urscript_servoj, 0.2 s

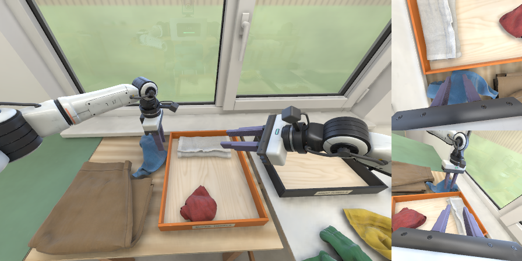R joints 58 67 -61 129 -108 39 -7, 479 -105 208, 52 67 -53, 85 -47 24, 39. L joints 86 25 -89 69 -94 84 -43, 577 149 81, 4 -3 -100, -100 -5 -4, 36. Torso joints 293. Base. Head 0 41. Camera 154 0 530, 75 0 -66, 0 -100 0
servoj([1.0205, 1.1731, -1.0690, 2.2523, -1.8842, 0.6861, -0.1140]) # right
rq_move(178) # right
servoj([1.4923, 0.4347, -1.5607, 1.2109, -1.6344, 1.4700, -0.7484]) # left
rq_move(183) # left
set_torso([0.293])
set_base([0.000, 0.000, 0.0000])
set_head([0.0011, 0.7198])

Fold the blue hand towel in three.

servoj([0.9845, 1.2078, -1.0608, 2.2480, -1.8551, 0.5913, -0.1471]) # right
servoj([1.4871, 0.4329, -1.5624, 1.2065, -1.6375, 1.4639, -0.7506]) # left
set_base([0.000, 0.000, -0.0002])
